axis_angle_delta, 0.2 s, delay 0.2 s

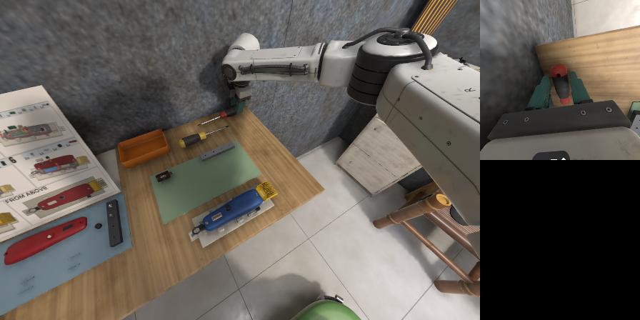R 1021 -97 889, 24 1 -97, -97 -3 -24, 39. Base. Head -28 54. Camera 506 161 1307, 51 -27 -81, -47 -88 0

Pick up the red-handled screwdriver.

position: 0.4 0.0 -1.8; rotation: -0.75 0.55 0.37 0.6
base: 0.0 0.0 0.0
